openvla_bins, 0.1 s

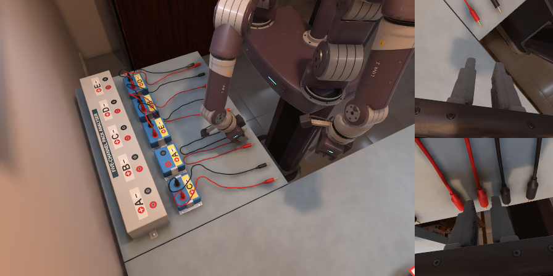R 129 -9 1008, 50 31 81, -34 -79 51, 22. L 298 46 771, -16 47 87, 42 -76 49, 25. Base. Camera 870, 0 -54 -84

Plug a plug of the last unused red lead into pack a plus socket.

128 129 130 128 129 127 60 128 128 128 128 128 128 68 128 128 128
